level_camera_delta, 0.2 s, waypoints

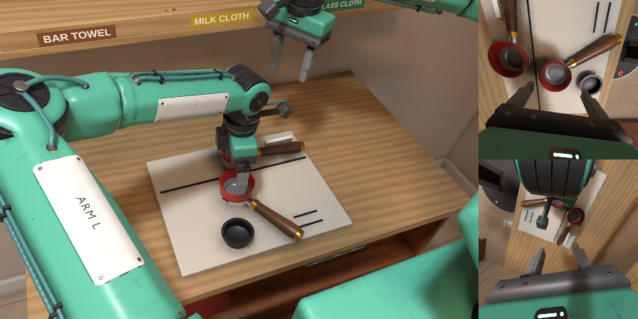R 134 446 664, -1 100 -3, -81 1 59, 55. L 44 644 569, 0 100 -2, 20 -2 -98, 97. Base. Camera 759, 6 73 68, 100 -8 0

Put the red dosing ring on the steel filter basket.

R500500500500500500500 L481465474500500500500 B500500500
